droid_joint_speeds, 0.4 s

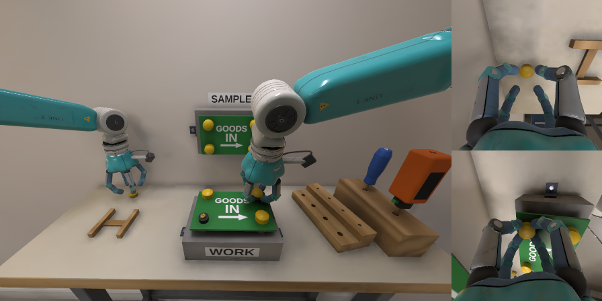R joints 77 31 -89 98 -116 72 135, 454 -75 103, 25 -1 -97, -67 72 -18, 22, tips 0 -18 122, 18 0 123, 0 17 122, -17 0 122. L joints 64 41 -78 57 -95 69 -106, 559 307 38, 0 0 -100, -71 -70 0, 40, tips 0 27 123, 27 0 123, 0 -27 123, -26 0 123. Torso joints 571. Base. Head 0 25. Camera 168 0 348, 91 0 -42, 0 -100 0

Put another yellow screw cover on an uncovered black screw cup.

[-0.02, -0.07, 0.13, -0.41, 0.55, 0.05, -0.52, 0.94, 0.000, 0.000, 0.000, 0.000, -0.003, -0.001, 0.003, 0.000, 0.002, 0.000, 0.000, 0.000, 0.00, -0.01, 0.00, -0.01, 0.00, 0.00, 0.00, 0.68, 0.000, 0.000, 0.000, 0.000, 0.000, 0.000, 0.000, 0.000, 0.000, 0.000, 0.000, 0.000, 0.000, 0.000, 0.000, 0.000, 0.00, 0.00]
